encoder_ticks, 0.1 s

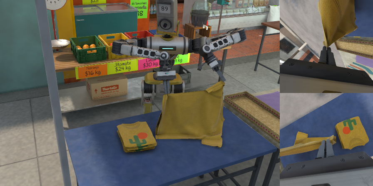R joints 106 24 -98 99 78 -75 -109, 515 -36 314, 46 8 -88, 14 -99 -2, 3. L joints 132 51 -122 123 -112 95 -34, 460 305 372, 52 52 -68, -86 30 -42, 3. Torso joints 464. Base. Camera 1948 -224 1091, -88 2 -48, 1 100 2
3252,2319,933,3176,2936,1198,806,3,3549,2623,655,3451,776,3128,1664,3,464,0,0,2048

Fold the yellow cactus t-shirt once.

3252,2321,922,3194,2962,1192,815,0,3544,2632,657,3473,803,3138,1666,3,464,0,0,2048
